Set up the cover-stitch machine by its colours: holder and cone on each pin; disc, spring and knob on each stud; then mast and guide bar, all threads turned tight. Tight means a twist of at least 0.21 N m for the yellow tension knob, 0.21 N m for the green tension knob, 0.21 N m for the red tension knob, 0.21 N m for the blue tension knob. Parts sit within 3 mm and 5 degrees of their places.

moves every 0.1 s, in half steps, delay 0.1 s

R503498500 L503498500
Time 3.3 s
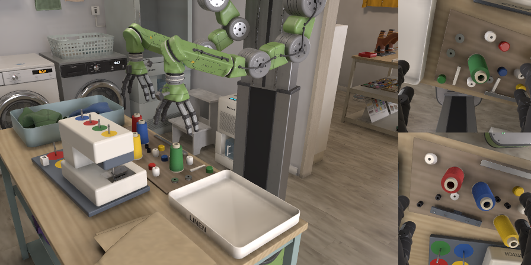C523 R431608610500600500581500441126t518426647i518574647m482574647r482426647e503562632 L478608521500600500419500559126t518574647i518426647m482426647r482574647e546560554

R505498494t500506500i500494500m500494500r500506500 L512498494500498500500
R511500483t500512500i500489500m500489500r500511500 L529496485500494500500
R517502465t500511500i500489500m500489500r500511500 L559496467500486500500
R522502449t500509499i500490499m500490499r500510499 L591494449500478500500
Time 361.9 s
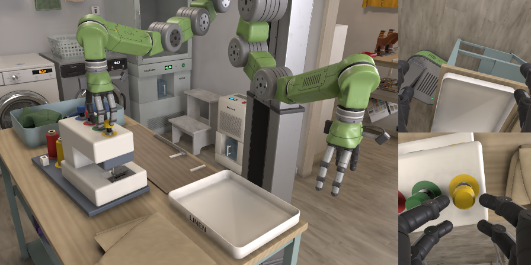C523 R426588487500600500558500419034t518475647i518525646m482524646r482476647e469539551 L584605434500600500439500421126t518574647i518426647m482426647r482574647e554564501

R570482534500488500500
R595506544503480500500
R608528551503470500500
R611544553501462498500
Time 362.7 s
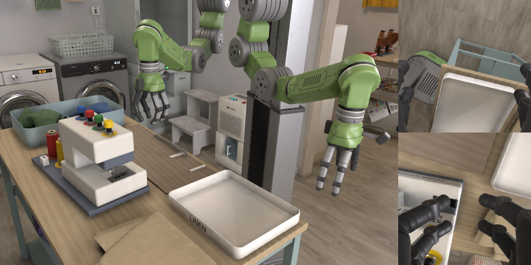C523 R462596505499600499585500448033t518476647i518525646m482524646r482476647e492562571 L584605434500600500439500421126t518574647i518426647m482426647r482574647e554564501

R590574573502450497500
R582574574501450498500
R577578577503452500500
R573580579503454500500
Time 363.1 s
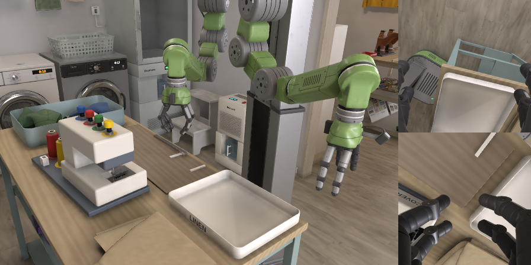C523 R483613522500600500599500486033t518476647i518525646m482524646r482476647e506578595 L584605434500600500439500421126t518574647i518426647m482426647r482574647e554564501

R569580581501458498500
R564580580500464500500
R559574574500474500500
R554566567500482497500
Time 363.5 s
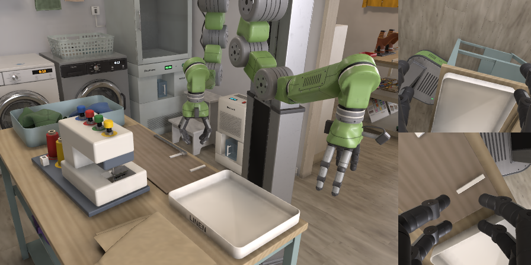C523 R496629537499600500599501513033t518476647i518525646m482524646r482476647e511584611 L584605434500600500439500421126t518574647i518426647m482426647r482574647e554564501

R539552551
R525536532500498500500
R512518514
hold
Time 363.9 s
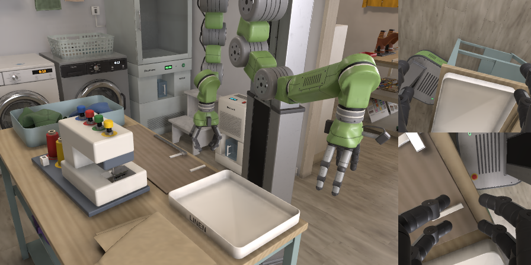C523 R505641549499600500598501522033t518476647i518525646m482524646r482476647e513587625 L584605434500600500439500421126t518574647i518426647m482426647r482574647e554564501

hold
hold
hold
hold
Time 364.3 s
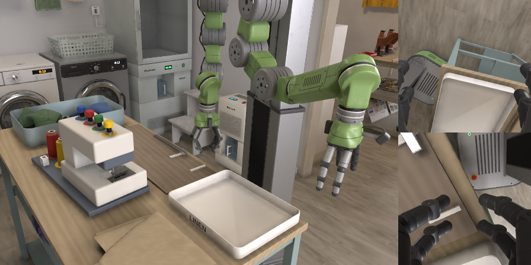C523 R505641549500600500598500521033t518476647i518525646m482524646r482476647e513587625 L584605434500600500439500421126t518574647i518426647m482426647r482574647e554564501

R499500502
hold
hold
R499500502
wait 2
B501497502
B502490507
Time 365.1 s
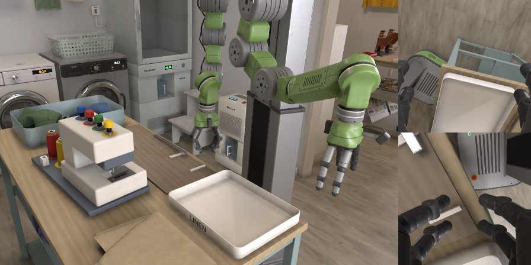C523 R505641549500600500598500521033t518476647i518525646m482524646r482476647e513587625 L584605434500600500439500421126t518574647i518426647m482426647r482574647e554564501

B505480515
B508469524
B511459531
B513451537
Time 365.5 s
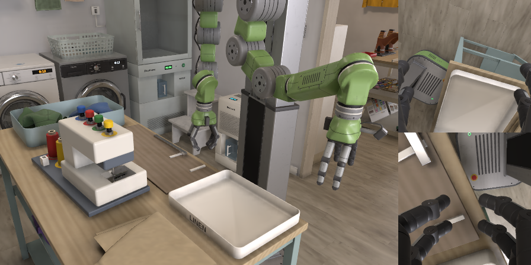C523 R501641555499600500596501527033t518476647i518525646m482524646r482476647e506587631 L586605444500600501443500418126t518574647i518426647m482426647r482574647e552564509

B515445541
B516441545
B517438548
B518437549
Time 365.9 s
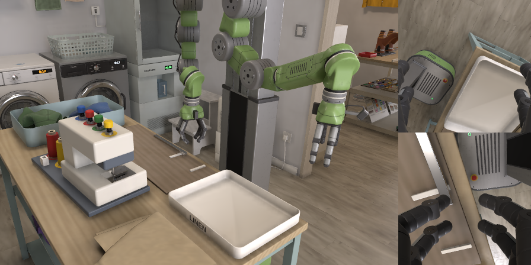C523 R487641573499600500591501541033t518476647i518525646m482524646r482476647e479587649 L588605476500600500456500410126t518574647i518426647m482426647r482574647e544564535

B518438548
B516441545
B515445542
B513451538
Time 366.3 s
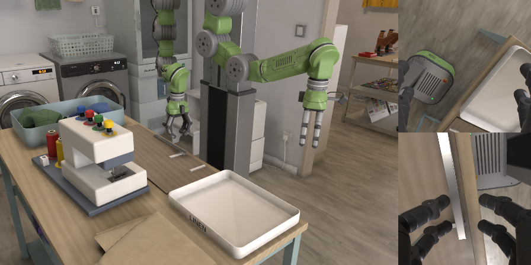C523 R472641586500600500585500553033t518476647i518525646m482524646r482476647e454587660 L585604505500600500469500405126t518574647i518426647m482426647r482574647e534564557

B511459532
B509468525
B506477518
B503488509
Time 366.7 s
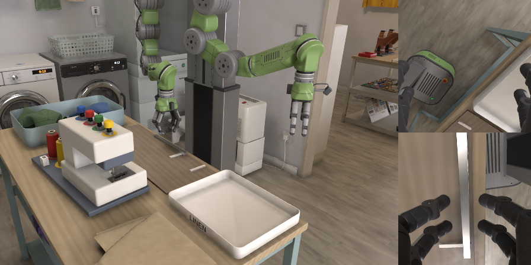C523 R463641593500600500580500559033t518476647i518525646m482524646r482476647e441587664 L581604520500600500477500403126t518574647i518426647m482426647r482574647e528564567

hold
hold
hold
hold
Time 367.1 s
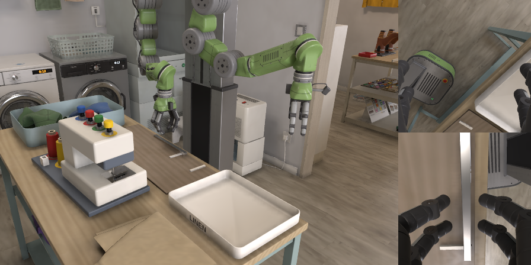C523 R463641593499600500580500560033t518476647i518525646m482524646r482476647e438587665 L582605521500600500477500403126t518574647i518426647m482426647r482574647e527564570

hold
hold
R496480505t500501500i500499500m500499500r500502500
R499462504498500499500t500508498i500489497m500489497r500511497
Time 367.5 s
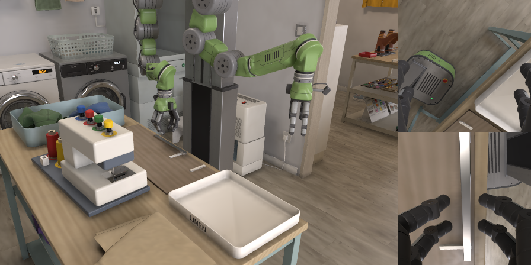C523 R462640593500600500580500560033t518476647i518525646m482524646r482476647e437587665 L581605521500600500477500403126t518574647i518426647m482426647r482574647e526564570

R499466507t500502500i500498500m500498500r500502500
R499482512498498499500t500506499i500492498m500492498r500508498
R495508506498498499500t500498501i500503501m500503501r500496501
R494532498498498496500i500503501m500503501
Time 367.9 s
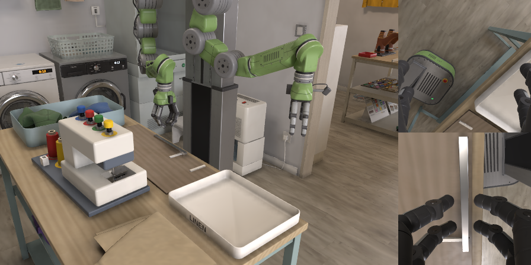C523 R462636594501600499579500561021t518481646i518518645m482518645r482483645e437586667 L582605521500600500477500403126t518574647i518426647m482426647r482574647e527564570

R495542496
R498538496r500498501
R500522497
hold
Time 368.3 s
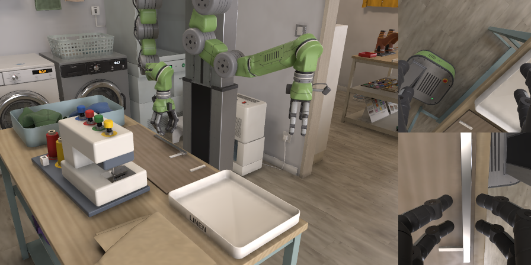C523 R461644593502600498579499561027t518479647i518522646m482521646r482478647e437587668 L582605521500600500477500403126t518574647i518426647m482426647r482574647e526564570

R499500502
hold
R499502502
R502516504500502500500
R506530505
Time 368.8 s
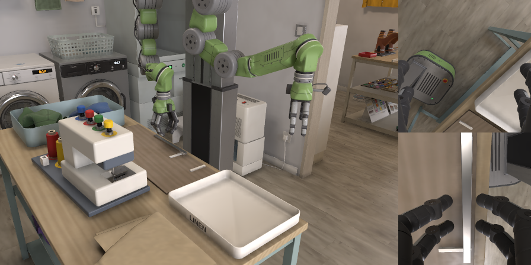C523 R462644593502600498579500561027t518479647i518522646m482521646r482478647e437587668 L582605521500600500477500403126t518574647i518426647m482426647r482574647e526564570

R505538504497502500500
R502540501
R499534502
R499524502
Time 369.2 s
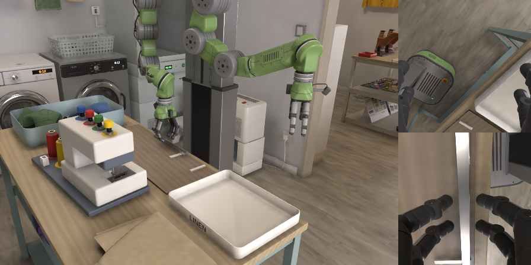C523 R463652594502600497580500560027t518479647i518522646m482521646r482478647e436588668 L582605521500600500477500403126t518574647i518426647m482426647r482574647e527564570

R499512502
hold
hold
Rt500503500i500498500m500498500r500503500
Rt500508500i500492500m500492500r500509500
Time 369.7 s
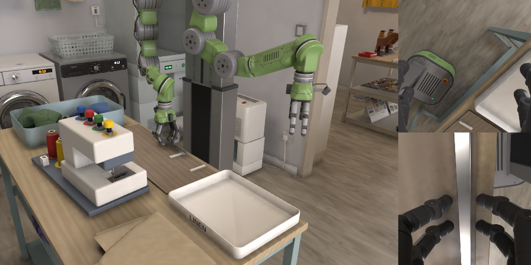C523 R462655594502600497580500560027t518479647i518522646m482521646r482478647e436589668 L582605521500600500477500403126t518574647i518426647m482426647r482574647e527564570

Rt500504500i500497500m500497500r500503500
Rt500509497i500486496m500486496r500514495
Rt500502500i500498500m500498500r500503500
hold
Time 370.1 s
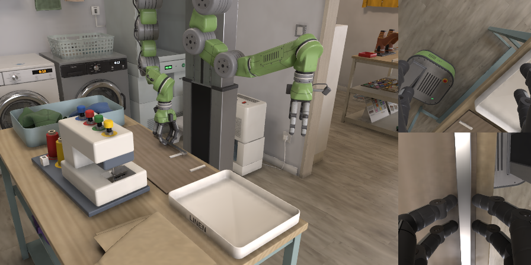C523 R462655594502600497580500560014t518485646i518515646m482515646r482485646e436589668 L582605521500600500477500403126t518574647i518426647m482426647r482574647e527564570

Rt500513494i500483492m500482492r500518492
Rt500525486i500465479m500465479r500535478
R499498502t500531481i500458470m500458470r500542469
R497482500t500529482r500541471
